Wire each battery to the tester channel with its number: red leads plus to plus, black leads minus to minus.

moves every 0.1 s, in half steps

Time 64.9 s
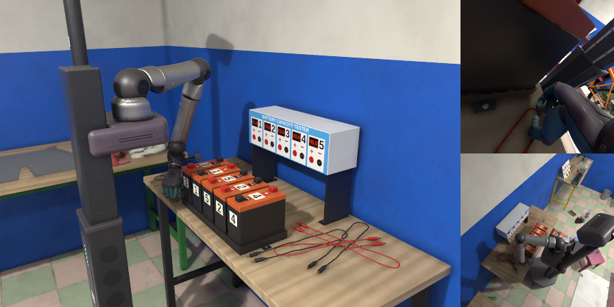C519 R441677611507600498481500402007t517528606i519556608m506544574r490540566l478539559e467543629

Ri500495500
Ri500495499
hold
Ri500496499
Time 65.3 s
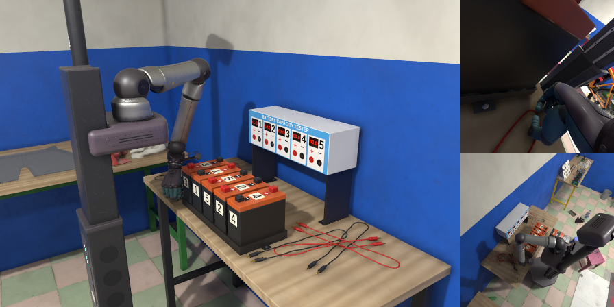C519 R441677611507600498481500402004t517528606i519551607m506543574r490540566l478539559e467543629

Rt500503499i500498499
Rt501508498i501495497m500500498r500500498l501500498
Rt501512496i502491494m500500497r500500497
Rt501511496i502491494m500500497l501500497
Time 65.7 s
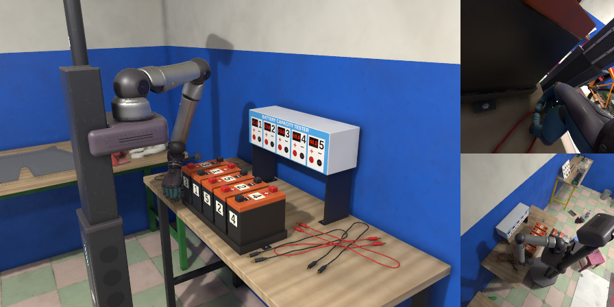C519 R441677611507600499481500402000t518533605i520547606m506543572r490540564l479539558e467543629

Rt501511496i502490494m500500497r500500497
R499500497t501511495m500500497r500500497l501500497
Rm500500497
Rt501511494i502489492m500500497r500500497l500500498
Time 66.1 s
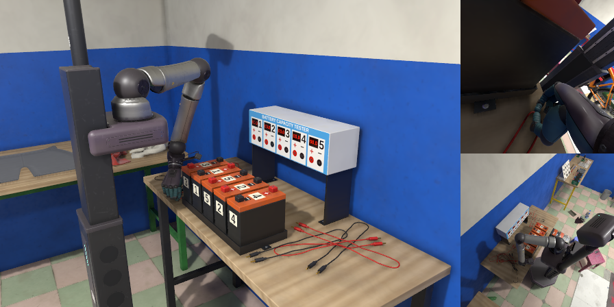C519 R441677611507600499481500402000t517535606i520548607m506544568r490540561l479539555e467543629

Rm500500497l500500498
Rm500500497r500501497l500501498
Rm500500497l500501498
hold
